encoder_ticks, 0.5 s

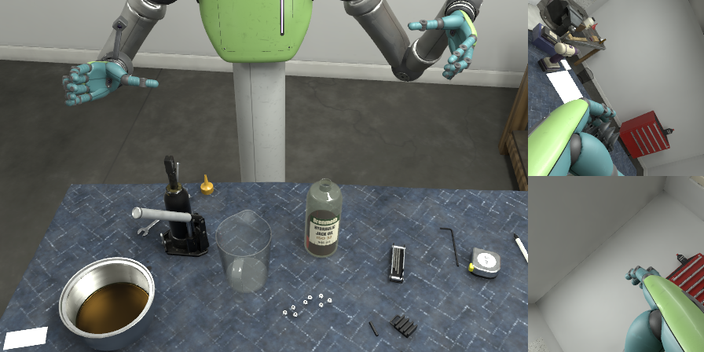R joints -7 36 5 140 -11 -23 121, 482 -244 458, 71 69 13, 59 -69 43, 96, tips 15 -36 106, 21 130 107, 4 130 108, -13 131 104, -31 125 83. L joints -11 32 58 138 91 -69 83, 374 355 469, 51 -86 4, -85 -49 21, 96, tips 15 12 123, 21 -106 124, 4 -106 125, -13 -107 122, -28 -104 102. Camera 1311 42 1006, -73 -2 -69, -1 100 -2
1974,2454,2109,3635,1918,1790,3422,96,15,-36,106,21,130,107,4,130,108,-13,131,104,-31,125,83,1922,2407,2710,3622,3079,1268,2995,96,15,12,123,21,-106,124,4,-106,125,-13,-107,122,-28,-104,102

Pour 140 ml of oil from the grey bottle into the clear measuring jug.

2017,2269,1905,3667,1759,1644,3317,96,15,-36,106,21,130,107,4,131,108,-13,130,105,-31,125,84,1918,2358,2528,3615,2885,1352,2930,96,15,12,123,21,-106,124,4,-106,125,-13,-107,122,-28,-104,102
